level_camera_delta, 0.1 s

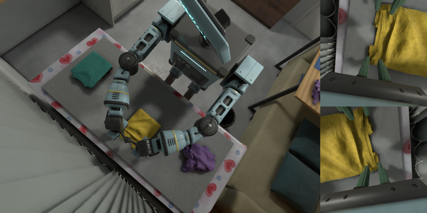R -71 1023 142, 8 99 -9, -62 -2 -78, 24. L 36 1019 60, -11 99 6, 63 3 78, 24. Base. Camera 1086, 15 95 29, 99 -16 0

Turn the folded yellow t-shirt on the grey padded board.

R498487499495500504500 L499487498495500504500
